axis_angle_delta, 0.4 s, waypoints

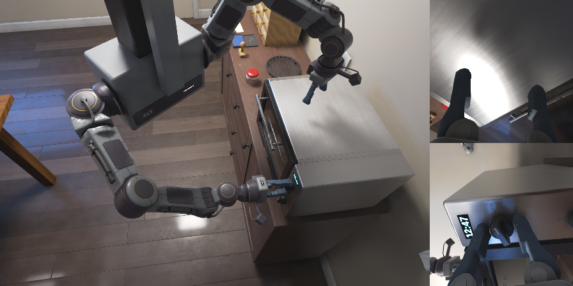R 499 92 993, 58 82 0, 13 -9 -99, 29. L 377 344 1122, 0 0 -100, 0 -100 0, 72. Base. Camera 606 -291 1712, -42 38 -82, 68 74 0

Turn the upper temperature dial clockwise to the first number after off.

right rotation: 0.67 0.73 0.11 0.3; gripper: 4.8
left position: 0.0 0.0 0.0
base: 0.0 0.0 0.0
